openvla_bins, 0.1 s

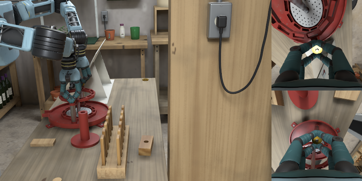R -267 34 1322, 3 94 33, -99 6 -10, 0, tips 20 -1 129, 19 5 130, -19 3 130, -19 -3 130. L -262 -37 1526, 3 94 33, -92 -10 37, 0, tips 19 5 130, 19 -6 130, -19 -3 128, -19 3 128. Base. Camera 596, -3 -94 -33

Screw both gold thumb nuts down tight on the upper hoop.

128 128 128 129 157 138 0 128 128 128 128 128 128 128 128 128 128 128 128 128 128 128 129 161 140 0 128 128 128 128 128 128 128 128 128 128 128 128 128 128 128
